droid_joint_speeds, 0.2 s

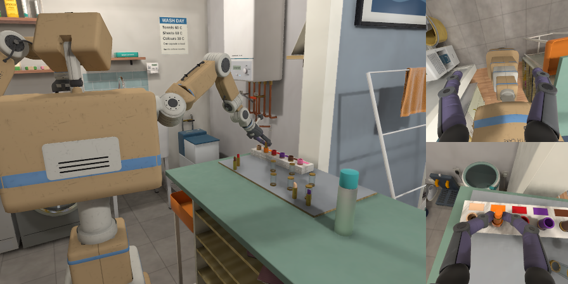R joints -34 134 -42 96 -14 -16 -75, 264 -799 85, 17 -69 -70, -97 -24 0, 9, tips 0 -11 145, 0 14 145. L joints 144 -12 -128 63 -74 67 -113, 404 71 284, 0 0 -100, 0 -100 0, 126, tips 0 75 146, 0 -74 147. Torso joints 480. Base. Camera -961 -63 501, 90 -34 -27, -36 -93 -2

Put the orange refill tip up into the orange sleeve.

[0.00, 0.00, 0.00, 0.00, 0.00, 0.00, 0.00, 1.00, 0.000, 0.000, 0.000, 0.000, 0.000, 0.000, 0.00, 0.00, 0.00, 0.00, 0.00, 0.00, 0.00, 0.00, 0.000, 0.000, 0.000, 0.000, 0.000, 0.000, 0.000, 0.000, 0.000, 0.00]
